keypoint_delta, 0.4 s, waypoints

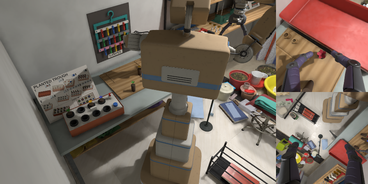R 549 599 1153, 0 100 0, -95 0 31, 126, tips 0 -74 146, 0 74 147. L 138 988 1571, 18 84 51, 94 1 -34, 50, tips 0 33 146, 0 -33 146. Base. Camera 1127, -4 66 75, 100 5 0

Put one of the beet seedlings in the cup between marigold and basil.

R500500500499500500499500500 L500505501501499499501500500t500500500i500500500 B500500500
